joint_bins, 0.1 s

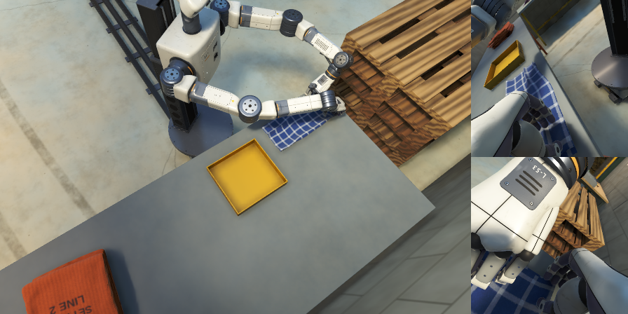R joints 86 -1 -76 34 93 -61 -28, 724 61 835, -1 0 -100, 52 86 -1, 29, tips 15 25 124, 21 69 125, 4 69 125, -13 70 122, -27 73 109. L joints 86 22 -81 50 119 -94 -91, 621 121 835, 1 0 -100, 51 86 1, 29, tips 15 -25 124, 21 -69 125, 4 -69 125, -12 -70 122, -27 -72 109. Torso joints 531. Base. Camera 613 -823 2006, -15 37 -91, 91 42 2

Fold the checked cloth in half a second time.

127 129 128 130 127 129 129 77 128 128 128 128 128 128 128 128 128 128 128 128 128 128 128 127 127 128 128 127 129 128 78 128 128 128 128 128 128 128 128 128 128 128 128 128 128 128 128 128 128 128
